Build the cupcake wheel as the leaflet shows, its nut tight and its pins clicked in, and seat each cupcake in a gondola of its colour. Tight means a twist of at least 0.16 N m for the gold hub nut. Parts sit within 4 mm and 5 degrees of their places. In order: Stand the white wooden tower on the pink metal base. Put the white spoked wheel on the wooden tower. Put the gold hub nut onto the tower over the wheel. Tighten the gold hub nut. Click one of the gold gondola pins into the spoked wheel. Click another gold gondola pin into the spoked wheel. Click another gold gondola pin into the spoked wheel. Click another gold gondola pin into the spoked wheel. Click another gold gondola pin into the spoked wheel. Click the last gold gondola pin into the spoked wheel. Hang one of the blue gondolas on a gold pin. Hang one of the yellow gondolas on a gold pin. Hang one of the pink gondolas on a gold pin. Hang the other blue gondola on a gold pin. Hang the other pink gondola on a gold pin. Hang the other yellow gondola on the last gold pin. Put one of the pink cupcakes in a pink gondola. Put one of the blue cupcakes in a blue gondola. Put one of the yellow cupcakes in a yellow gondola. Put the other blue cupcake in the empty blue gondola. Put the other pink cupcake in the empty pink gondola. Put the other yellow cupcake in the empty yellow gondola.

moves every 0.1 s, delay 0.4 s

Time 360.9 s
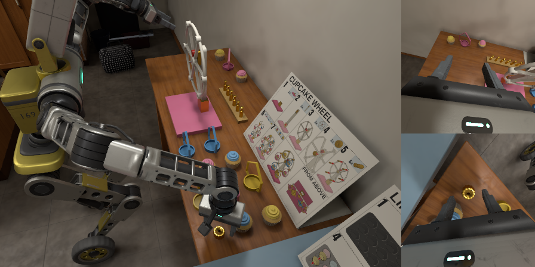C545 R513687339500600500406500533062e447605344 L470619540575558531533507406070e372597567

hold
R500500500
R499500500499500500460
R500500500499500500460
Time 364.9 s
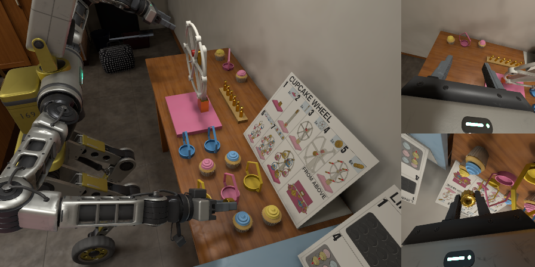C545 R520662348588536530453566558032e404621320 L470619540575558531533507406070e372597567

R499479521514502491500
R498476525516502492500
R497474527517502494500
R497473529518501496500
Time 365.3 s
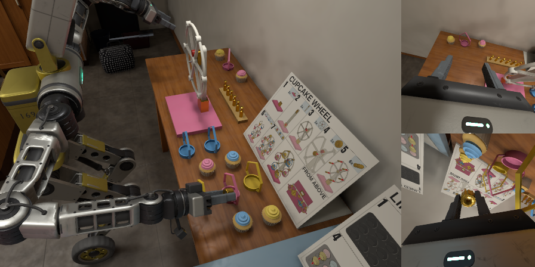C545 R520656354593518532464563569032e400634320 L470619540575558531533507406070e372597567

R497473530519501498500
R497475528517500499500
R498486516510500500500
R499496504
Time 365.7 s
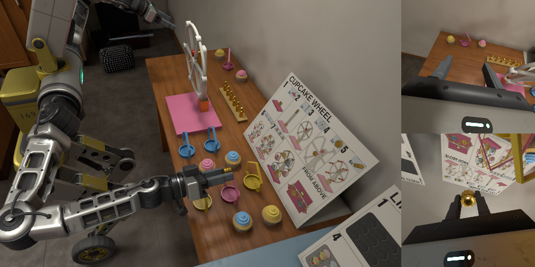C545 R519644367595499531472542586032e400641320 L470619540575558531533507406070e372597567

hold
hold
R499488514507500501500e507498500
R497478527515500503500e515495501
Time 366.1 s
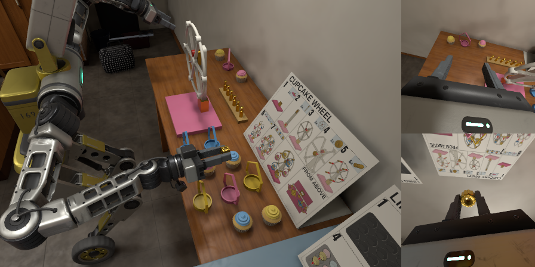C545 R518638373595495531472531591032e403641320 L470619540575558531533507406070e372597567

R496474532518499504500
R496475532518499505500
R496476532518499505500
R495476533518499505500
R493476535518499505500
